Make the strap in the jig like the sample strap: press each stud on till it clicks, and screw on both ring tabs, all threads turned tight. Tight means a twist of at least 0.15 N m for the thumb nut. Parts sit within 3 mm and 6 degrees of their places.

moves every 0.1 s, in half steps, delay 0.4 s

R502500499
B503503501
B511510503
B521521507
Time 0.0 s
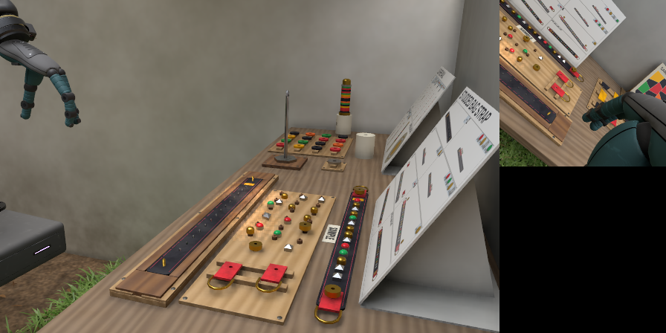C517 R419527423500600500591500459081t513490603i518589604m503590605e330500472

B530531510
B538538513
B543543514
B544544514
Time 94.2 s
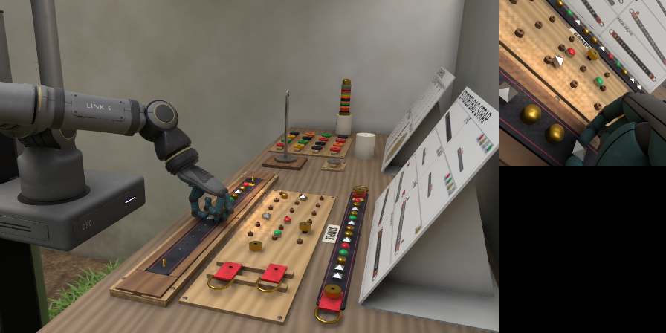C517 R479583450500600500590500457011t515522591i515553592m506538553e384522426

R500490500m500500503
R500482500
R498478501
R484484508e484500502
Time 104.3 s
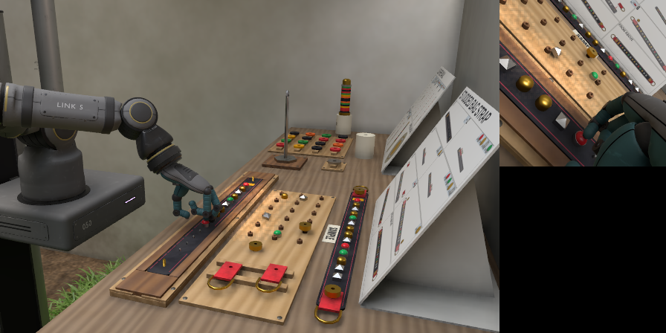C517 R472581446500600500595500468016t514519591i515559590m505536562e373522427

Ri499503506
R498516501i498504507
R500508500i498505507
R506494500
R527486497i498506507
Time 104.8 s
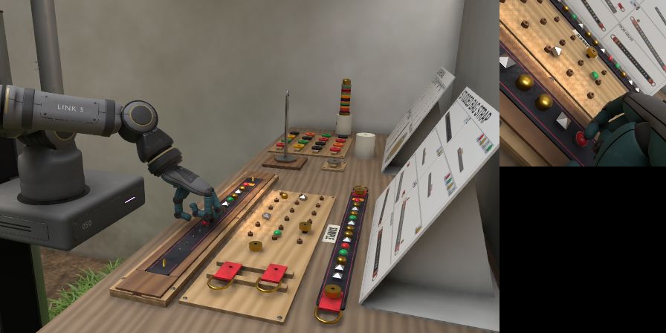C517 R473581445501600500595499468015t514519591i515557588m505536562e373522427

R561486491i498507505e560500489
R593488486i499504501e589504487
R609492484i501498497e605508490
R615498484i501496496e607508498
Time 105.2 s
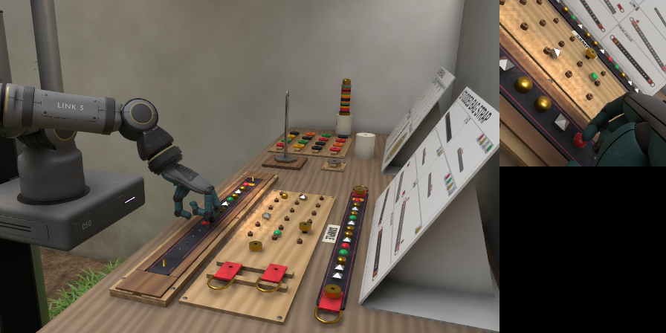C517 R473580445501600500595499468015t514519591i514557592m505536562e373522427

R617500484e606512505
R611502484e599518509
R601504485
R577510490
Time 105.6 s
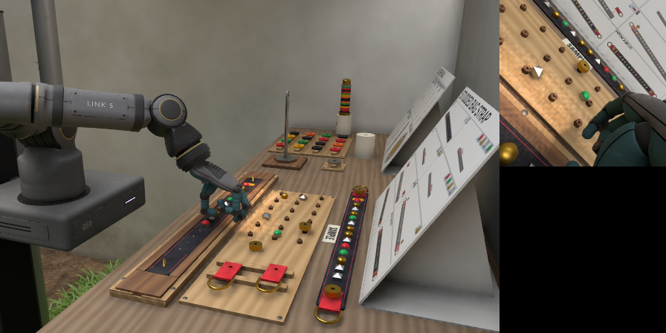C517 R488579443499600501595501468017t514519591i513561594m505536563e386522425

R549518493
R522518496
hold
hold
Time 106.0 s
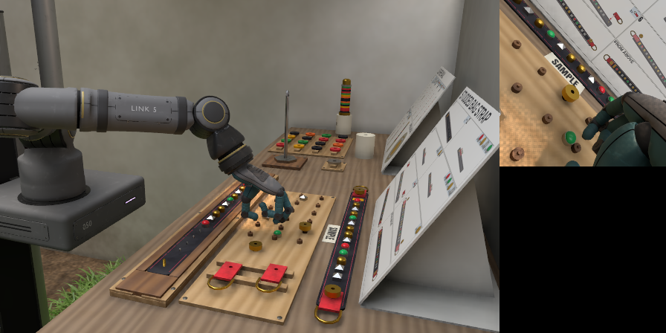C517 R506579440499600501595501468016t514519591i514559592m505536563e403525426

hold
R500500500
hold
R500508500t500504500i501495500
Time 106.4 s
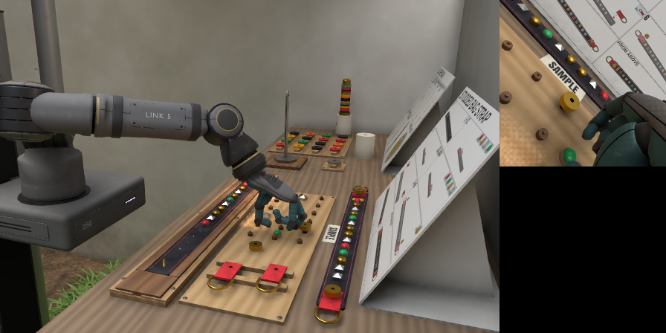C517 R510582439499600500595501468016t514519591i514559592m505536563e409527427

R500520500
R500526500i501495500
R500522500t500503500i500495500
R500512500i500495500
Rt500502500i500495500
R500504500t500503500i501495500
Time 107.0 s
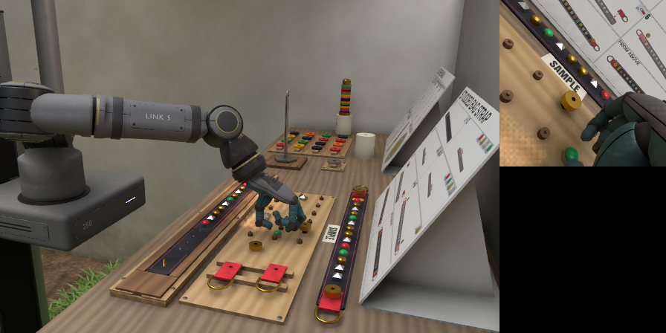C517 R510583439500600500595500468012t514522591i515556592m505536562e409527427

Rt500502500i500499500
R500498500t500501499i500498499m500500499
R500490500t500502498i500497498m500500497
R489478500
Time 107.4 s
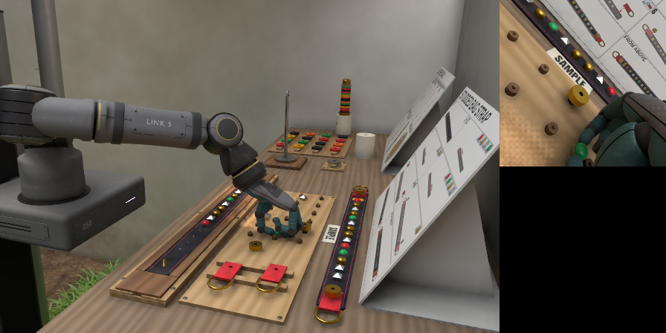C517 R510586439500600500595500468006t515525591i515551592m505536562e409528427

R469464496t501504499i501496499m500500497e468488492
R440466494m500500497
R411476489
R392490488m500500497
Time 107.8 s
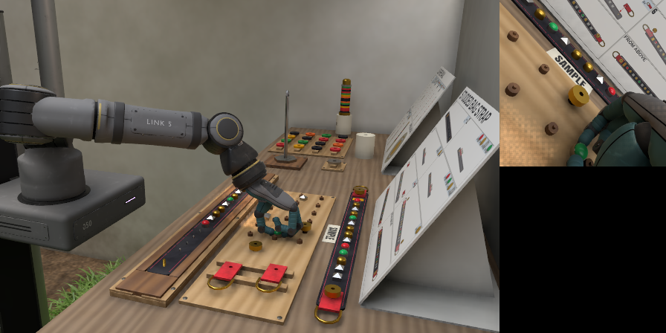C517 R510585439500600500595500468005t514525591i515549591m505536561e409528427

R383496487e383488493
R386500490e385496499
R395500491
R414502492
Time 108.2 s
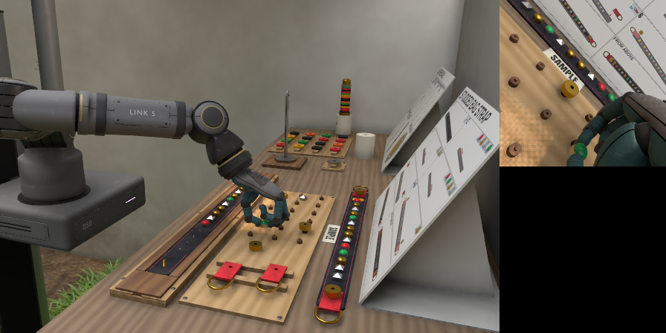C517 R502580439500600500595500468004t515526591i516549592m505537558e401525426

R440504494
R466504495
hold
R496500499
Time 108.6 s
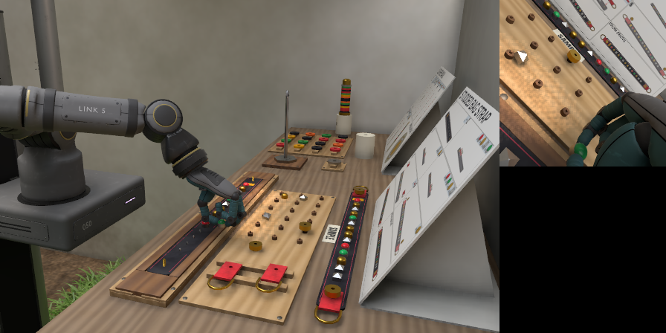C517 R483580437500600500595500468004t515526591i516549592m505537556e381523425

hold
hold
R501504504
R503506508
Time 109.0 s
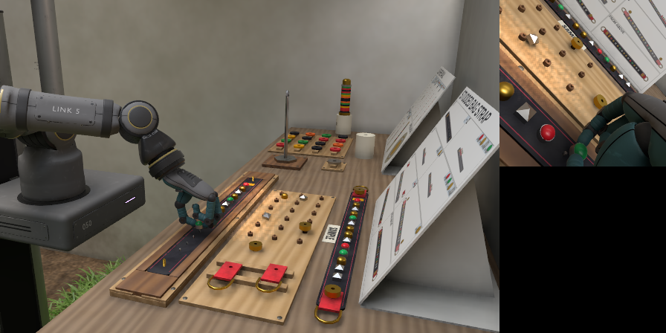C517 R475580436500600500595500468004t515526591i516549592m505537555e373523427

R503508509
R502508506
R501510502
R500510500
R500508500
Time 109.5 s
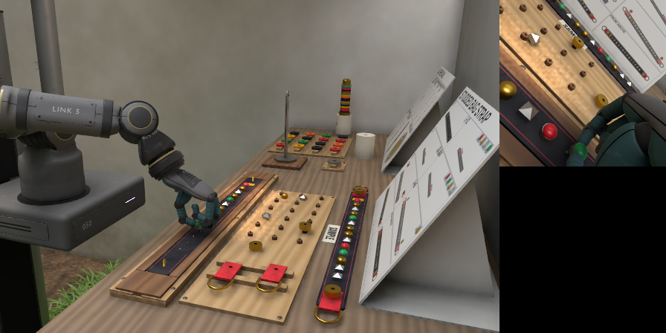C517 R475581437500600500595500468004t515526591i516549592m505537555e373523427

hold
hold
hold
R502500499t500502499i500498499
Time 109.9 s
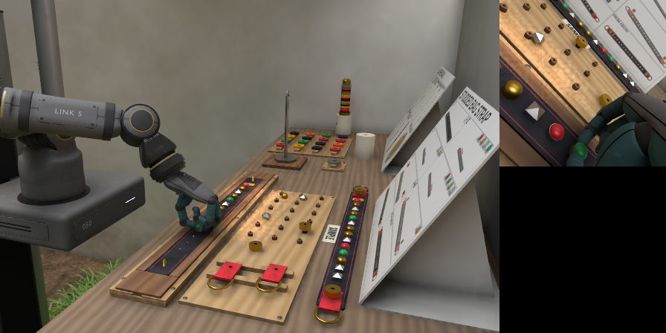C517 R475582438500600500595500468004t515526591i516549592m505537555e374523427

Rt500499500i500499500
R502498499i500501500
Rt500498500i500502500
Rt500498500i500503500
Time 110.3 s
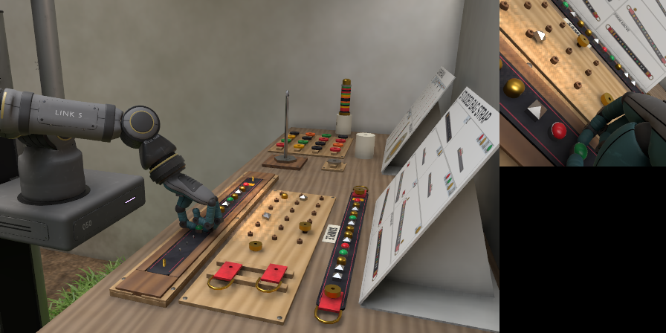C517 R475583438500600500595500468004t515526591i516549592m505537555e374523427

Rt500497500i500503500
Rt499494500i499509500m500500503
Rt499496500m500500505
Rt500499500m500500505
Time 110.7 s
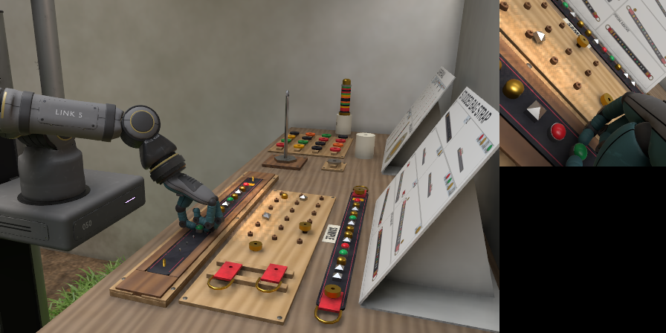C517 R475583438500600500595500468007t515524591i516550592m505537555e374523427

Rm500500504
R500498500t500501500
R500494500
R502488499
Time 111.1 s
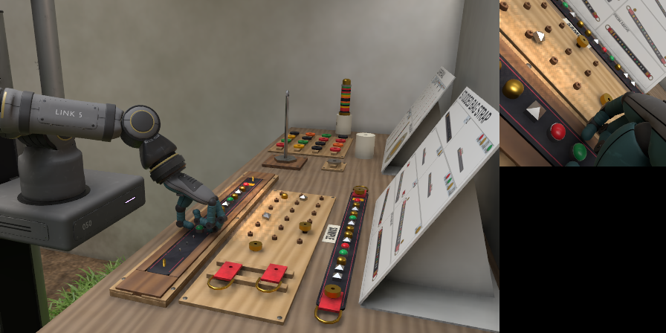C517 R475583438500600500595500468016t514519591i515559592m505536559e374523427

R502482499
R491482503
R471488508e469502507
R464496511
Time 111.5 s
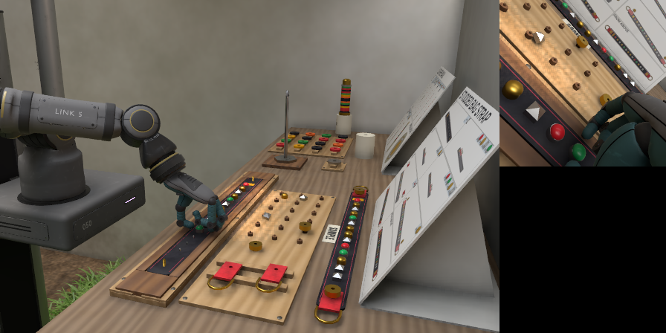C517 R475582438500600500595500468016t514520591i515560592m505536562e374523427

R474502509
R491506503
R500512500
R502516499
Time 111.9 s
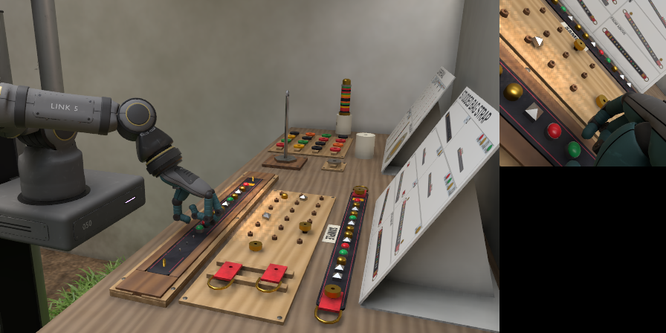C517 R472580439500600500595500468016t514520591i515560592m505536562e372522428

R502522499i499500500
R502522499
R502520499
Ri499502504
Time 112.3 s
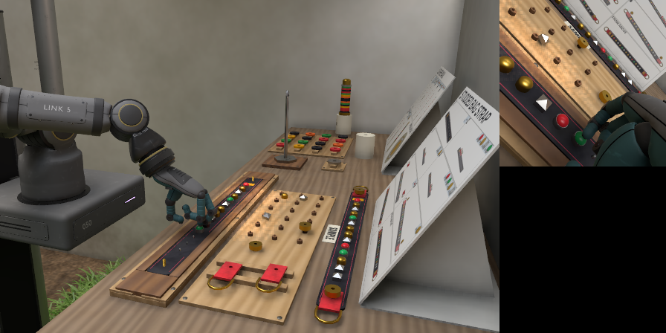C517 R470580439500600500595500468015t514520591i515559591m505536562e369523428

hold
Ri498504506
hold
R498506501i498505507
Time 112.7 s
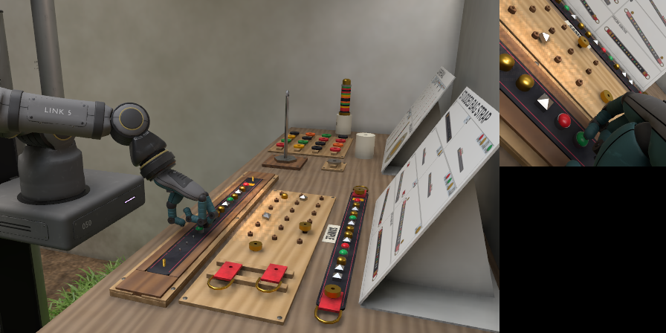C517 R471581439501600500595499468014t514520591i515557588m505536562e369523428

R498488501i498506507
R512476515501502504500
R535468538501506502500i498506505
R561472563500510500500i499502501
R574482582500512500500i501497497e613470496
R581492590500512500500i501496496e630476502
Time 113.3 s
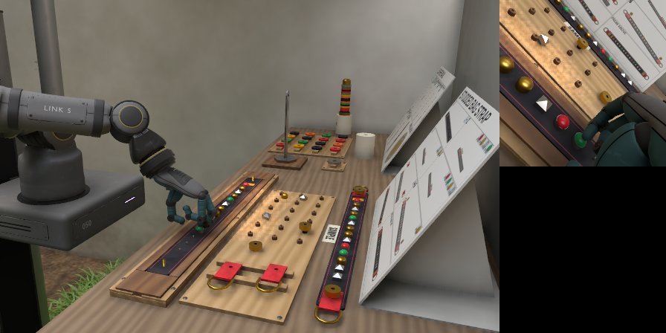C517 R470580440501600500595500468015t514520591i514559593m505536562e369523428

R584496593500512500500e636480513
R584500593500514500500e637482526
R584500593500514500500e634488537
R582500594500514500500e629494545
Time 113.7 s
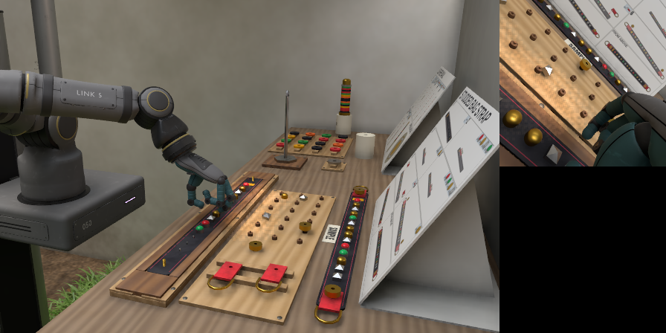C517 R480576450500600500593500463016t514520591i513561594m505536562e380518427

R582498592499514498500e622498556
R582500592499514498500e616504565
R582500592499514498500e611510573
R575508586500512500500e598516573
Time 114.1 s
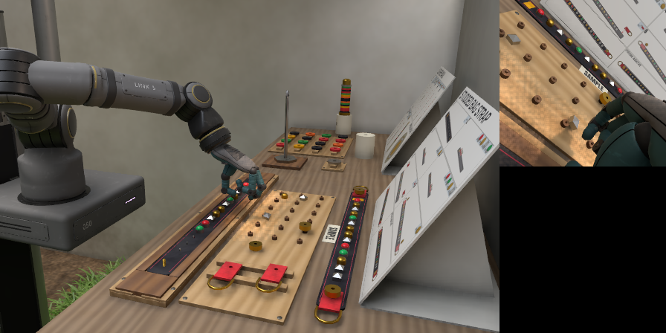C517 R495576465499600500589501455015t514520591i514559592m505536562e404515430

R565520575500510500500e581522567
R546528552
R525532529
R510526509
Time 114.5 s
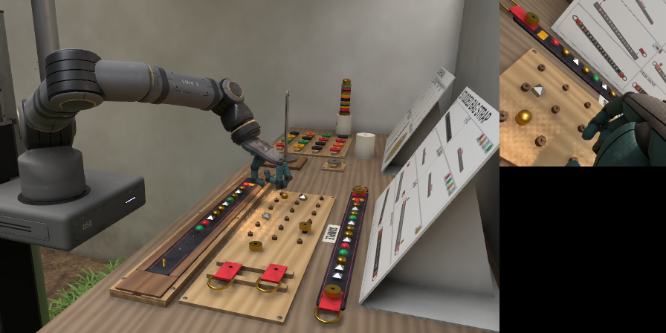C517 R510576481499600500585501448015t514520591i514559592m505536562e425515440

hold
hold
hold
hold
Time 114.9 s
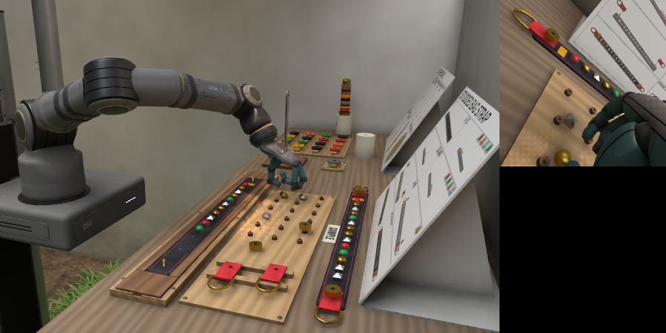C517 R517581489499600500583501445015t514520591i514559592m505536562e436519449

hold
R499512498t500501500i500497500
R497522499t501503500i501495500
R497526499t501504500i501495500
Ri501495500
R499508498t500503500i501495500
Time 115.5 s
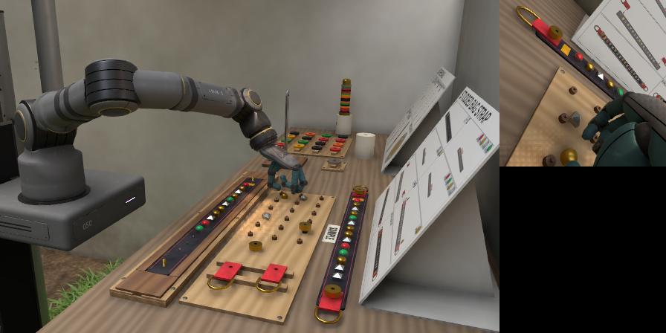C517 R517582489499600500583501445015t514520591i514559592m505536562e437520450

Ri501495500
Rt500503500i500495500
R500500500t500503499i500495500
R500492500t500500499i500499499
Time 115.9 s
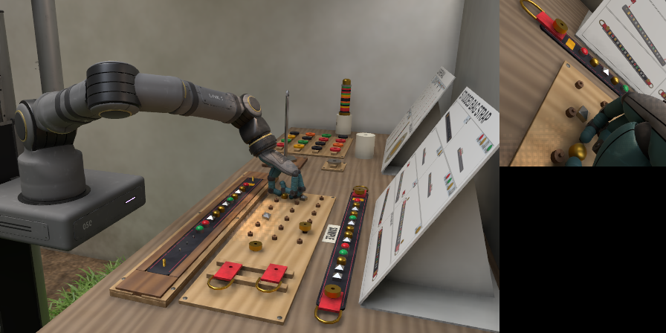C517 R517585489499600500583501445009t515523591i515554592m505536562e437521449

R497480497t500502498i500498498m500500498
R488464483m500500497e479486484
R474456463500496500500t500504499i500496499e460478465
R453464434500492500500m500500497e433476443
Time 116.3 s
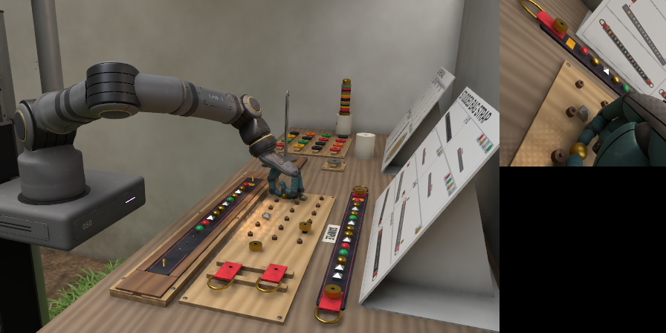C517 R517586489500600500583500445005t515525591i515549592m505536562e437521449

R436478410500488500500i501496499e408478427
R424492395500488500500m500500497e391484422
R420498388500486500500e381490428
R420500388500486500500e373494437
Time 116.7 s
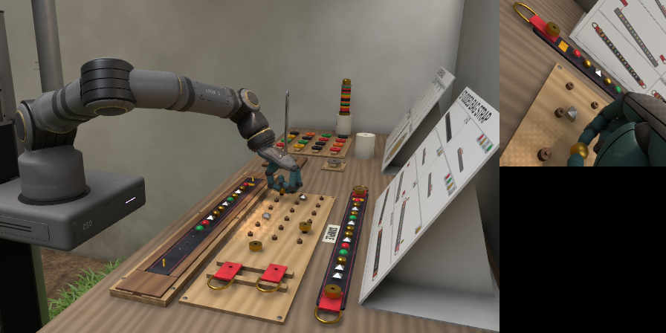C517 R515581487500600500584500445004t515526590i515549591m505536559e435519447

R420500388500486500500e369500449
R421500390501486502500m500501499e367506460
R420500388501488502500e367512471
R420500388501488502500e368518481
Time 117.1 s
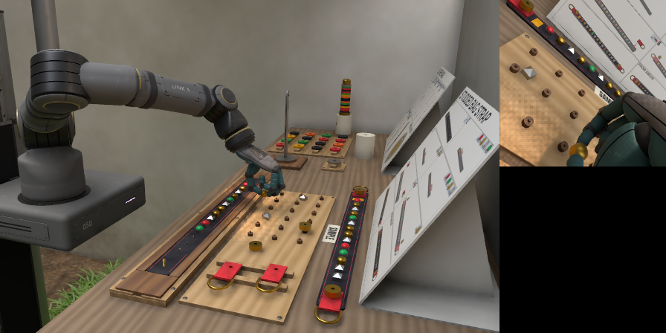C517 R504578471500600500587500451004t514525591i516548592m505536556e417515435

R421500390500488500500e372522493
R428500398500488500500e386522502
R437502412500488500500e407522508
R456506437e439518507
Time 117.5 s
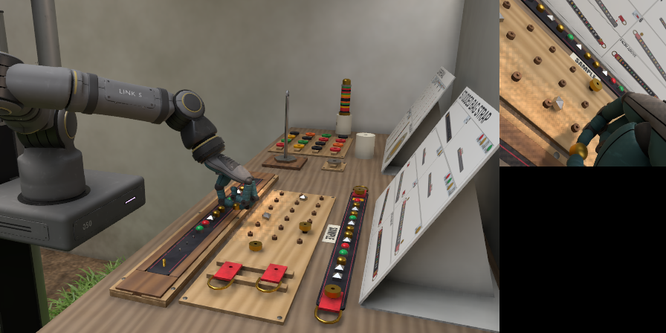C517 R489579452500600500591500459005t514525591i516548592m505537555e394516428

R473512461e465514504
R489512481499498503500
hold
R499502498
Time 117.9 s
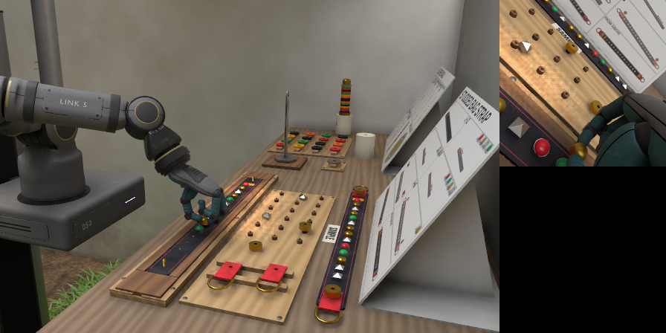C517 R476579435500600501594500466005t514525591i516548592m505537555e374520428

R501500502500500500500
hold
hold
R504502505
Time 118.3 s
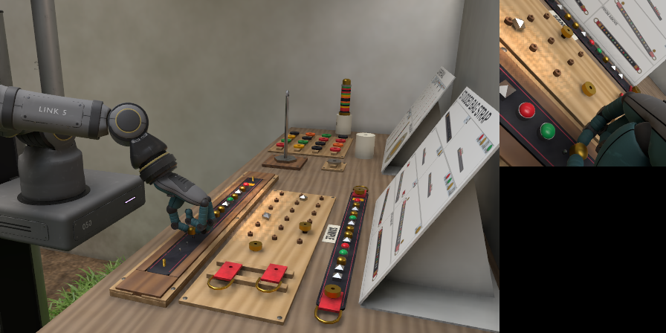C517 R472580430500600500595500468005t514525591i516548592m505537555e370522429

R503506509
R503508509
R502508506
R503510501
R503510501
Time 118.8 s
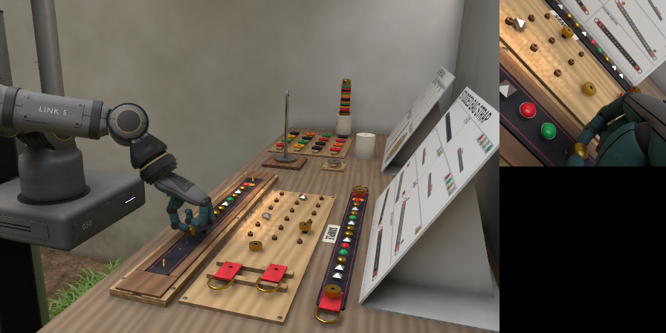C517 R472580431500600500595500468005t514525591i516548592m505537555e370521429

hold
R500504500
hold
hold
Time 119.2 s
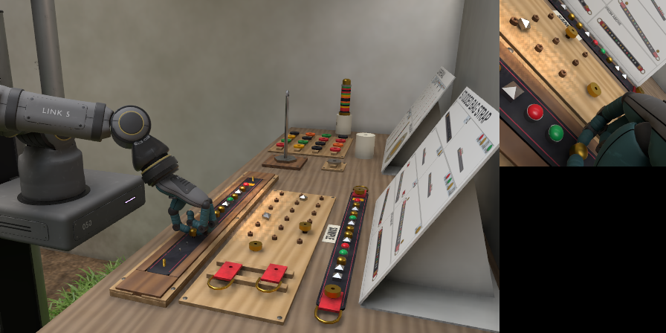C517 R473582432500600500595500468005t514525591i516548592m505537555e370521428

hold
R502498499t501502499i500497498
R502496499t500501500i500499500
R502494499t500499500i500501500
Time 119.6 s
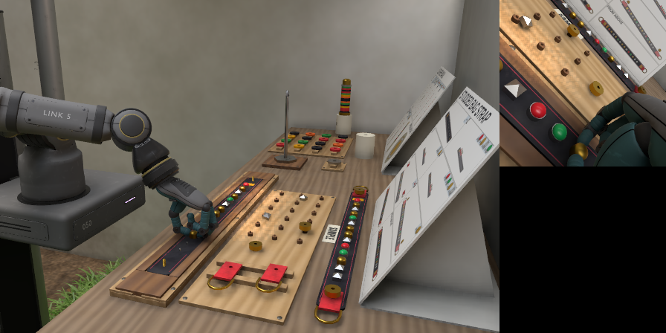C517 R473583432500600500595500468005t514525591i516548592m505537555e371522428

R500490500i500501500
R500484500t500498500i500502500
R498480501t500497500i500503500
R482484504t499494500i499507500m500500501
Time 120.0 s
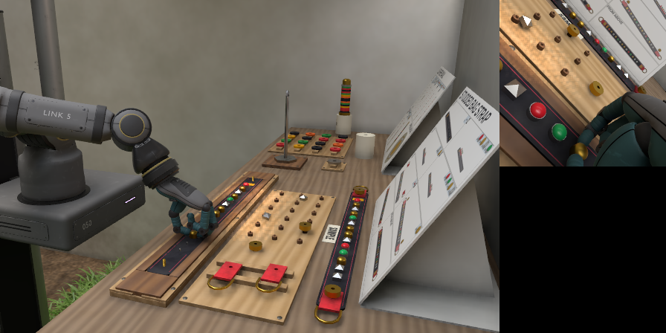C517 R473583432500600500595500468005t515525591i515549592m505537555e371522428

R465492508i499508499m500499504
R467500510t500498500m500500505
R481504507m500500505
R496510501e495510498
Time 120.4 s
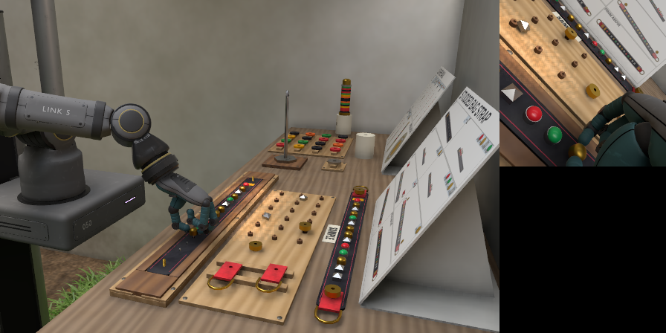C517 R473580432500600500595500468009t515523591i515551592m505537555e370521429

R500514500m500500502
R502518499
R504522499
Ri499501502
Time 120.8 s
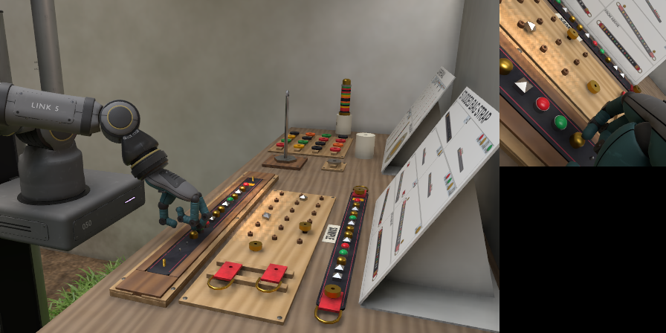C517 R468580433500600500595500468016t514519591i514559591m505537560e365520431

R502518499i499502504
Ri499503505
Ri499504506
Ri498505506
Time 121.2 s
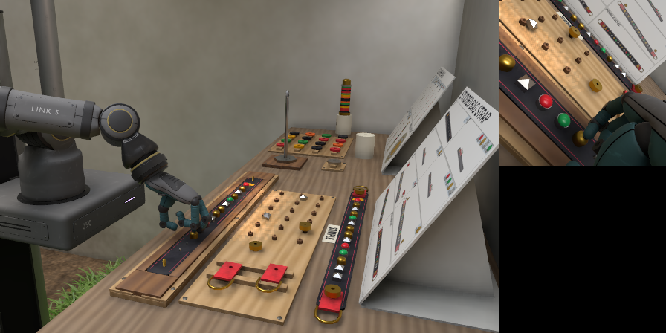C517 R468581433501600500595499468015t514519591i515558589m505537562e366521430

R498512501i498506507
R501496504i498507507
R510480509i498507507
R537476533501502504500i498508506
R566478559501504502500i499506503
R589486583500504500500i501498497e616474486
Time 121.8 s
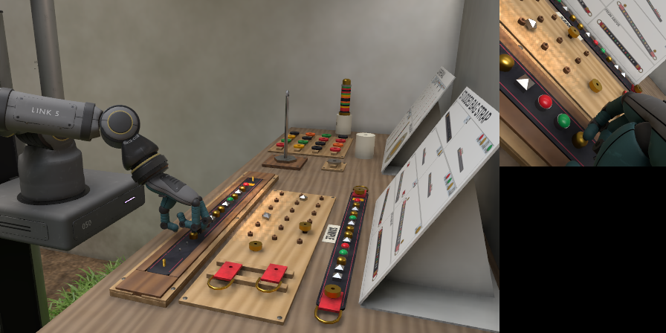C517 R469581433502600500595498468015t514519591i515557589m505537562e366522430

R599494592500506500500i501495496e633480493
R602498595500506500500e639486502
R602500595500506500500i500498498e641490515
R602498595499506498500e637494528
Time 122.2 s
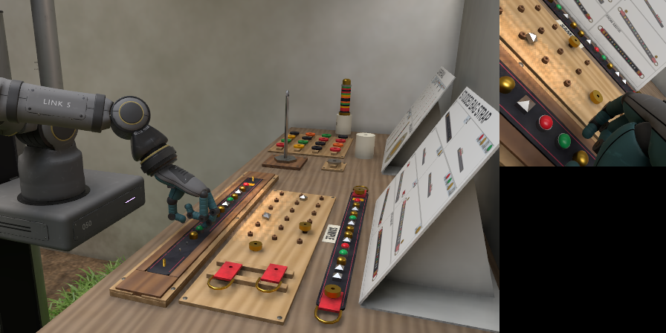C517 R473578438500600500594500467019t514519591i513564596m505537562e372519429

R600500596499506498500e634502537
R600500596499506498500
R600500596499506498500
R599500594499506498500
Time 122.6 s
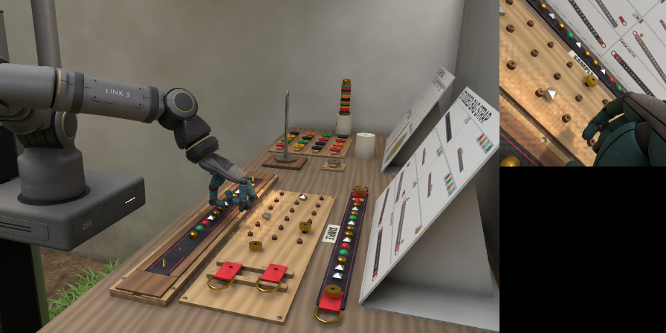C517 R491577453499600500593501464016t514519591i514559592m505537562e395516428

R599500592e610522576
R590506585502504499500e594530573
R577514572502504499500e580532569
R550522546e551526548
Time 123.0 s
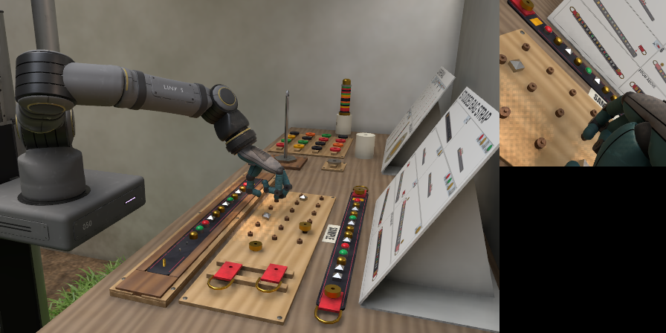C517 R508577469499600500592501460016t514519591i514559591m505537562e418516435

R525526523499502498500e528520524
R508520504
hold
hold
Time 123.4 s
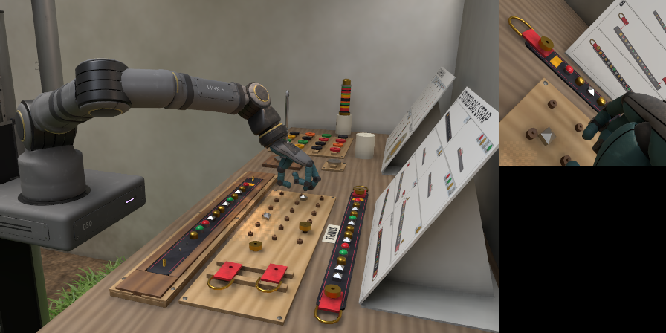C517 R524578483499600500591501458016t514519591i514559591m505537562e436520448

hold
hold
hold
hold
